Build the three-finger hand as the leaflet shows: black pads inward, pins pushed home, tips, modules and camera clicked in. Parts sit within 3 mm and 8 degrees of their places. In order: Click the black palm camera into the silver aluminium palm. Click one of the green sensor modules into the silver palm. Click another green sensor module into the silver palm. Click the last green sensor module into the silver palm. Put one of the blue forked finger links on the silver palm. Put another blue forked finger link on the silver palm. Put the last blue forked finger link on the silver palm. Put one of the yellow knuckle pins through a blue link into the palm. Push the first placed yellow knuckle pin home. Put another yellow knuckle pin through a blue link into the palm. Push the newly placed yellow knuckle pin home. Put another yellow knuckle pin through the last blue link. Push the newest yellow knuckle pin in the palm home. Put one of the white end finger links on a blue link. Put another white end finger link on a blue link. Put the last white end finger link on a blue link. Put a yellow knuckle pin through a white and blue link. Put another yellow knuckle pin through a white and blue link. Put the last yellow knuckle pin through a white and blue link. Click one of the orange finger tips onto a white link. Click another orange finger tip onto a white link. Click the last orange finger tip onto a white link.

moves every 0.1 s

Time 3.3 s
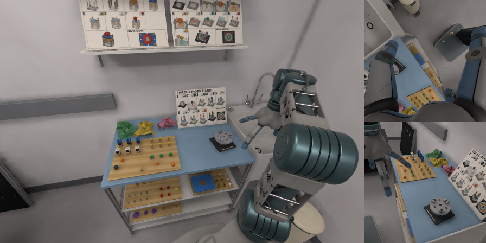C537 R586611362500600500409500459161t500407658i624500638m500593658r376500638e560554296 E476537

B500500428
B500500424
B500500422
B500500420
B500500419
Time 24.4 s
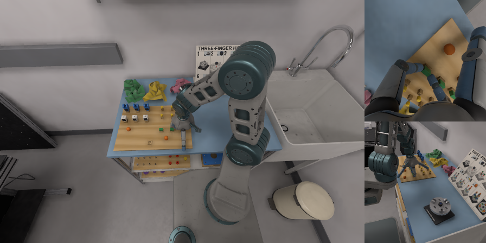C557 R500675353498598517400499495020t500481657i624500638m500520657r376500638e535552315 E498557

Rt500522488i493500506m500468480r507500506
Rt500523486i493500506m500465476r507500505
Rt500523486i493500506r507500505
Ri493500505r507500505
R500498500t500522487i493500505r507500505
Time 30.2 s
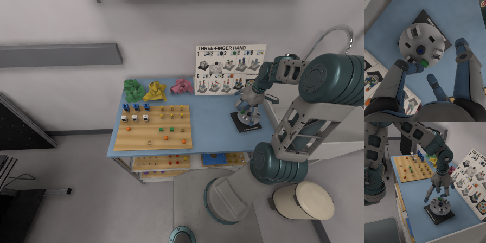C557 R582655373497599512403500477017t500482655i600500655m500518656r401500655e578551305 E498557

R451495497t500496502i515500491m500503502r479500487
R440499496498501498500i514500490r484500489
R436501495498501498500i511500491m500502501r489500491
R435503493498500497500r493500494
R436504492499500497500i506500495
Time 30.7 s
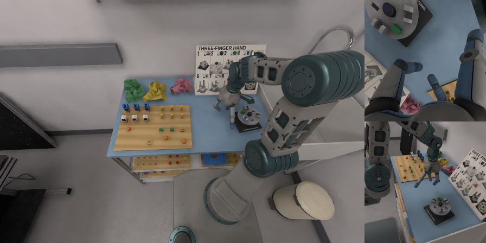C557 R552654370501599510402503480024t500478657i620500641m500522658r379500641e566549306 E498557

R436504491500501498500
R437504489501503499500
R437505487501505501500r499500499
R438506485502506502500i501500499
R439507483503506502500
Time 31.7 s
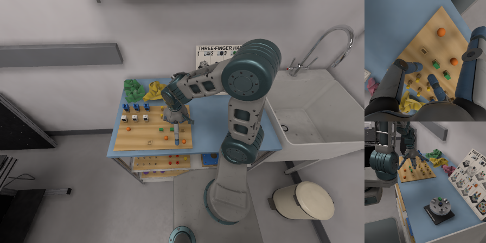C557 R490663354501599517400501496025t500478657i624500638m500522658r376500638e534550313 E498557

R481515491
R493515497500500501500
R498510499
hold
hold
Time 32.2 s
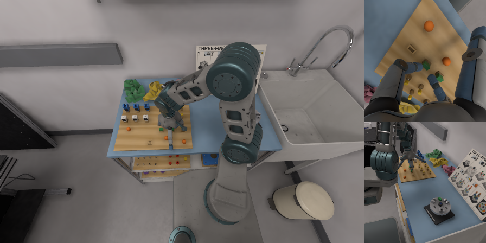C557 R485669352500598517400501497025t500478657i624500638m500522658r376500638e528553314 E498557

hold
hold
R501507501500499501500t500497500m500503500
R502513502500498501500
R502515502
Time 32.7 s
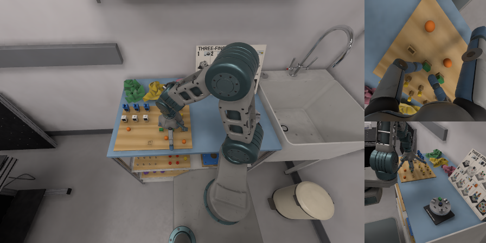C557 R485671352499598517400500495028t500476657i624500638m500524658r376500638e527553315 E498557

R501513501m500501500
R500507500
hold
R500500500
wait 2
Rt500505500m500495500
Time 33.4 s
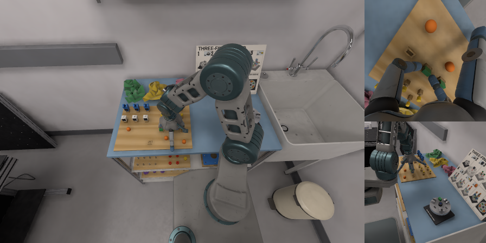C557 R486675352499598517400499495030t500476657i624500638m500525658r376500638e525555317 E498557

hold
Rm500495500
Rt500501500m500498499
Rt500508496i499500501m500488494r501500501
Rt500516492i496500504m500475486r504500504
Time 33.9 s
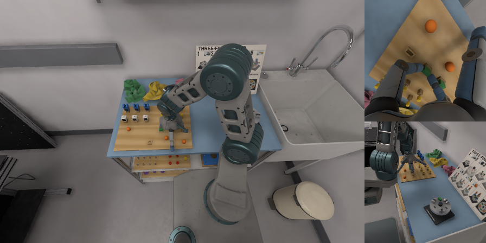C557 R485675352499598517400499495020t500481657i624500638m500519657r376500638e525555317 E498557

Rt500522487i493500506m500468479r507500506
Rt500522487i493500506m500467478r507500506
Ri493500506r507500506
Ri493500505r507500505
R500495500i493500505r507500505
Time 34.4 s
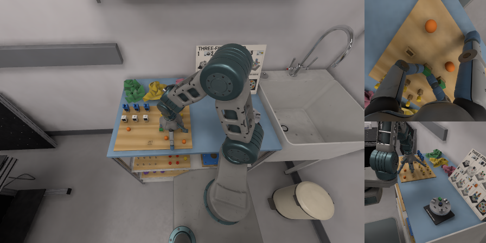C557 R485675352499598517400499495016t500483656i615500646m500517656r385500646e525555317 E498557

R501485500i494500504r506500504
R509478503i493500505r507500505
R522477509
R538479515499499500500
R550482518497498499500i501500500m500467477r499500499
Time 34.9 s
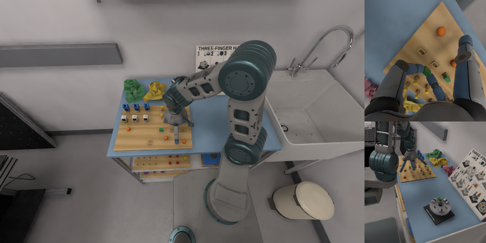C557 R494665356498599517400499494016t500483656i606500652m500517656r394500652e537551313 E498557

R558485518496498498500i503500498r497500498
R560487517496498498500
R561488516496498499500r501500500
R561490515496497499500
R561491514497497499500
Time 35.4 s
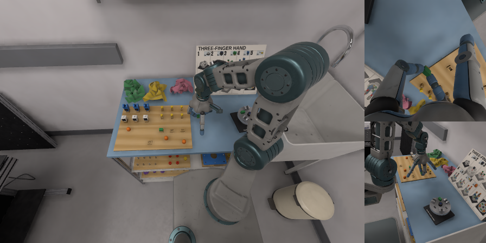C557 R525658364500600510401501489016t500483656i609500650m500517656r393500651e555549309 E498557

R562492513498498499500r505500503
R563492511500498500500r506500503
R563493511501497501500
R563493510502497501500
R562494509504498501500r504500502
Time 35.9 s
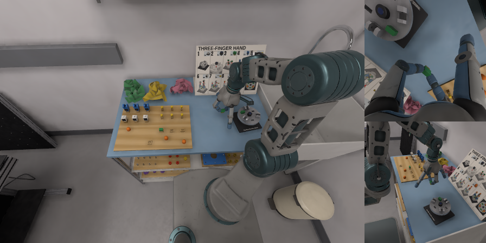C557 R558654370498600509401499484016t500483656i609500650m500517656r400500654e569549305 E498557

R563496508504498501500
R563497508504497501500
R562498508504497500500
R559500507504498499500e525507501
R551504506
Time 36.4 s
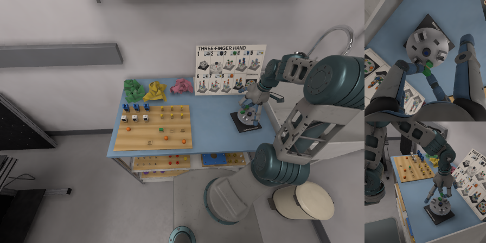C557 R591653375496599516402499479016t500483656i609500650m500517656r403500656e581551304 E498557

R540510506501499500500
R525514506
R511516503
R502513501
hold
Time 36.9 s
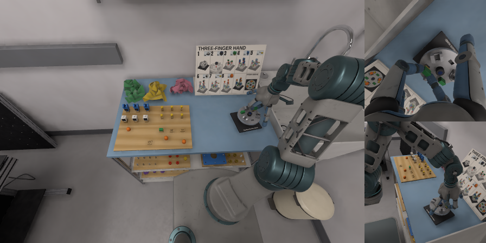C557 R603659377495599516402499478016t500483656i609500650m500517656r403500656e588555309 E498557

hold
hold
hold
R500501500500500499500
R499501500499500499500
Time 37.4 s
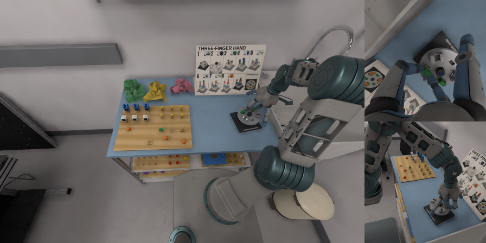C557 R602660377496599517402500478016t500483656i609500650m500517656r403500656e587555309 E498557

R498501501497499498500
R499502501
R500504501
R500505500
R500505500
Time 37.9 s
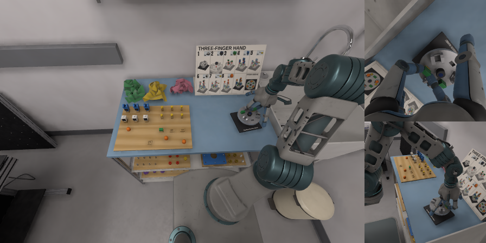C557 R602661377498599514403501477015t500483656i609500650m500517656r403500656e587555311 E498557

R499506500
R500507500m500465476
R500509500m500464474
R500510499t500521488m500463473
R501511499m500462472
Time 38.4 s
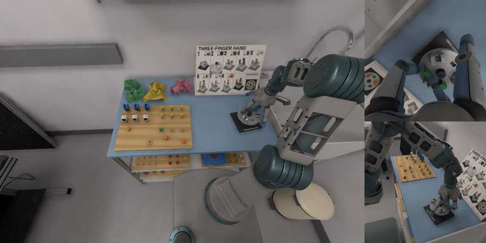C557 R602662378498599515403502477015t500485654i609500650m500519657r403500656e587556312 E498557

R501512499t500522487
hold
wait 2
R501509499
R501510499
R501511499
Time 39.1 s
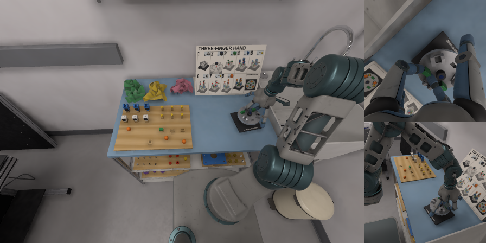C557 R602663378497599515403501477015t500484655i609500650m500518656r403500656e588556313 E498557

R501512499
hold
hold
R500506500t500512494m500479489
R500501500500500499500t500501500m500500501
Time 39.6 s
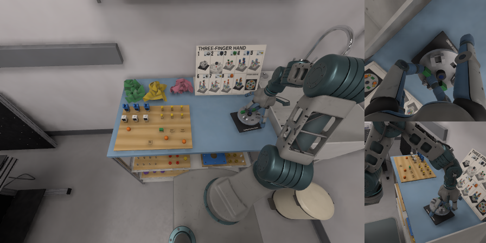C557 R602663377497599514403501477016t500483655i609500650m500518656r403500656e587556313 E498557

Rt500499500m500501500
R499501500t500500499
Rt500501499m500499499
R500499500
R500491499
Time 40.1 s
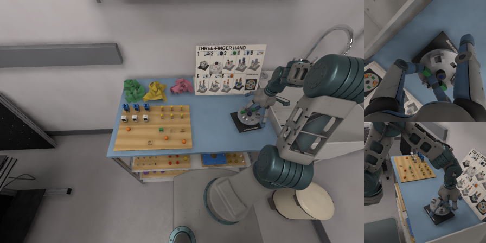C557 R602663377498599515403501477020t500481656i609500650m500520656r403500656e587556312 E498557

R499483499t500503499
R495481498m500497499
R489487498t500500501i504500497m500499500r492500496
R476493498t500497502i507500495m500502501r485500491
R462496497500501501500t500496502m500503501r483500490
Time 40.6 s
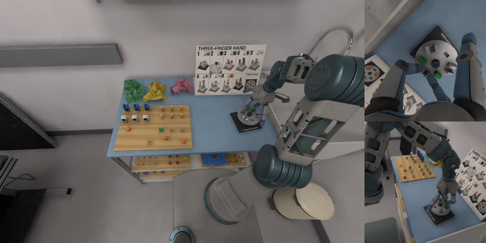C557 R595656376498599515403501477018t500482656i613500647m500519656r394500651e583553308 E498557

R449498495499502501500t500496501i506500495m500503501r486500490
R441500494498502500500t500497501i506500495m500503501r487500490
R438502493496503500500i506500495r490500492
R437503493495504500500i506500495
R438503492495504500500i505500495r496500497
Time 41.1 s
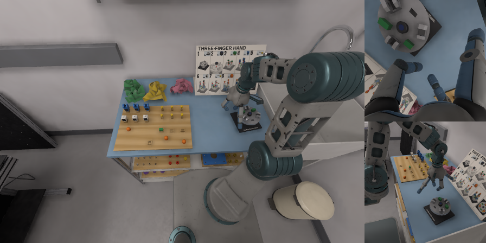C557 R564656373499599510401500483025t500478657i621500641m500522657r377500639e571550307 E498557

R437504491496503500500
R438505489497503500500r499500499
R438505489498503499500
R438505489499503499500
R438505488500503500500
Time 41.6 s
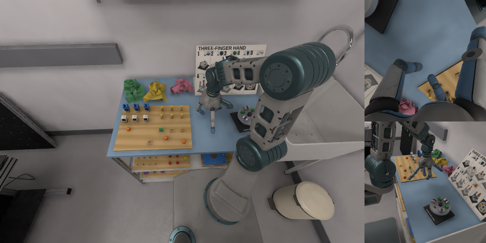C557 R531659367501600507401502489025t500478657i624500638m500522657r376500638e557549311 E498557

R438506486501503500500e474503507
R439506485503502500500
R439507484504502500500
R439507484504502501500
R439507483504502501500
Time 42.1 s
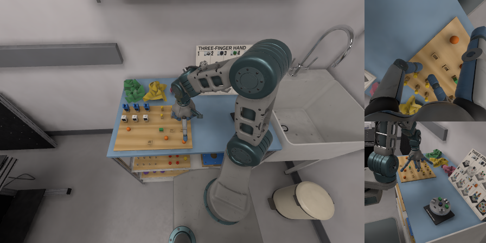C557 R499662359502599512400502494025t500478657i624500638m500522657r376500638e541551314 E498557

R441506482505502502500
R445507482504502502500
R451506484
R461506486501500501500
R471506489
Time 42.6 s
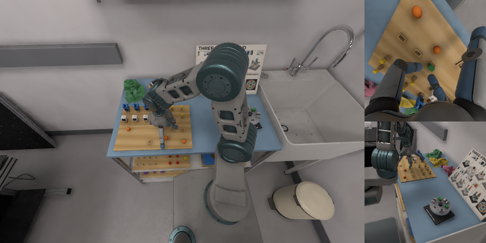C557 R474665350500599517400501497025t500478657i624500638m500522657r376500638e522553315 E498557

R483508494
R493510499
R499507500
hold
hold
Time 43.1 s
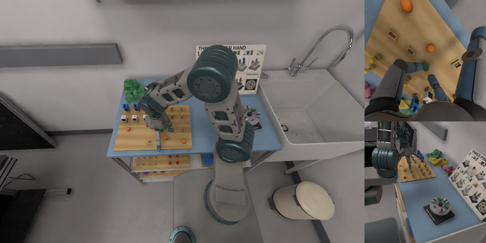C557 R470668350500599517400500497025t500478657i624500638m500522657r376500638e517555315 E498557

hold
R501507502501499500500t500497500m500503500
R501514502
R501516502500499500500
R500513501500499501500m500501500
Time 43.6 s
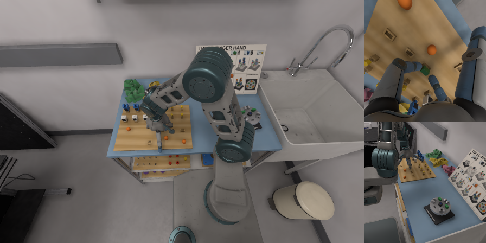C557 R471674350500598518400500495030t500475657i624500638m500524657r376500638e515556316 E498557

R501507501
hold
R500500500
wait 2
Rt500505500m500495500
hold
Rt500505500
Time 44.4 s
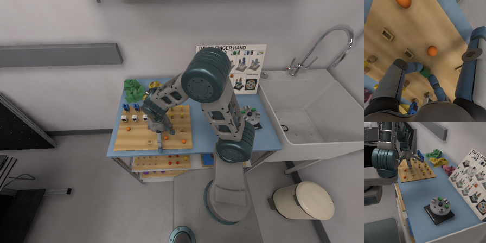C557 R471675350499598518400500495024t500479657i624500638m500522657r376500638e514557317 E498557

Rt500501500m500499500
Rt500507497i499500501m500489495r501500501
Rt500515492i496500504m500477487r504500504
Rt500522487i493500506m500467479r507500506
Ri493500506m500469480r507500506
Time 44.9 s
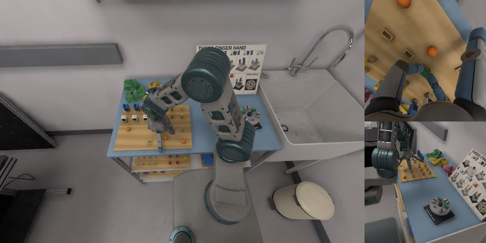C557 R471675350499598518400500495016t500483656i621500641m500518656r379500641e514557317 E498557

Rt500521488i493500506m500468479r507500506
Rt500521488i493500505m500467478r507500505
R500495500t500521487i493500505m500467477r507500505
R501486500i494500504r506500504
R508479501i493500505r507500505
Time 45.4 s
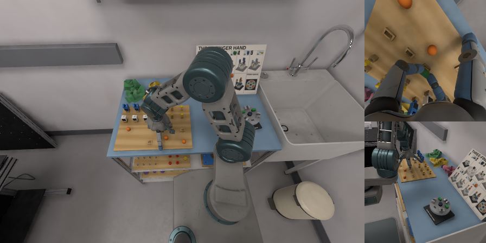C557 R471672350499598518400500495015t500483656i611500649m500517656r389500649e516556316 E498557

R522478503t500522487i493500504m500466476r507500504
R538480506499499499500
R550482509497499499500i499500500m500465475r501500500
R558485510495498500500i497500501r503500501
R560488511494497501500i495500502r505500502
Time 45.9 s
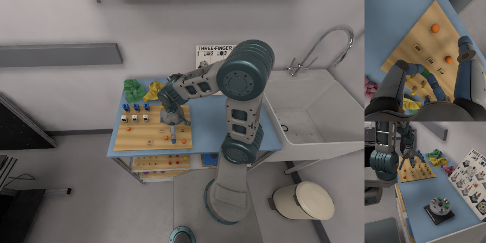C557 R491662354499599515400500493015t500483656i605500652m500517656r395500652e536550313 E498557

R561489511493497501500
R561491510493497501500i495500503r505500503
R561492509494496502500
R562492509495496502500
R562492508497497501500
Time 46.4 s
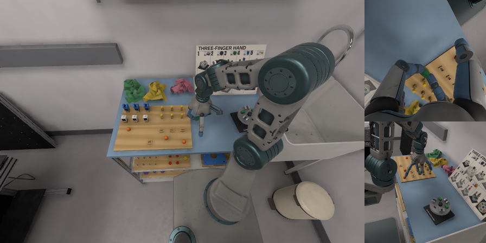C557 R523657359495600504401495486015t500483656i598500656m500517656r402500656e557548307 E498557

R561493508499498501500
R561494506501498500500
R562495505503498499500
R562495503505499499500
R562495502506499499500e524500480
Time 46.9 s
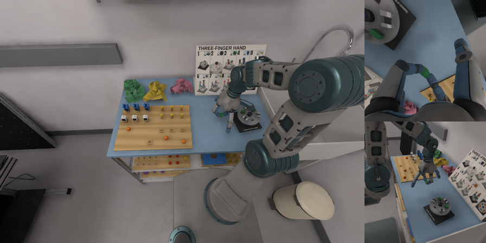C557 R556654362494600506402495482015t500483655i598500656m500517656r402500656e570548299 E498557

R562496500507499498500
R562498499507499498500
R559499497506499498500
R556501495504498498500
R548504495
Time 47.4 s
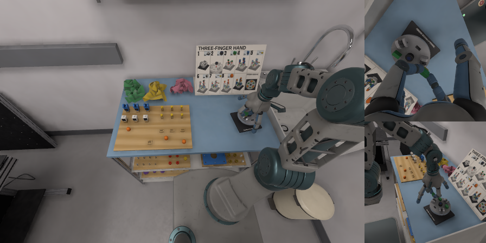C557 R587653361496599517402499479015t500483655i598500656m500517656r402500656e580548291 E498557

R536509495
R522513497
R509515500
R502513501
hold
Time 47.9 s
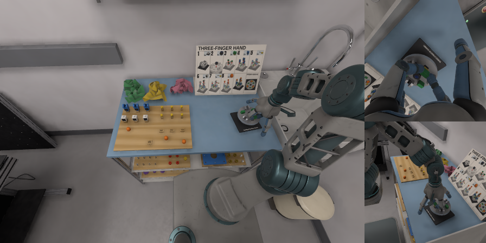C557 R598659360496598517402500479015t500483655i598500656m500517656r402500656e585550295 E498557

hold
R499499500501500500500
R499500500
hold
hold
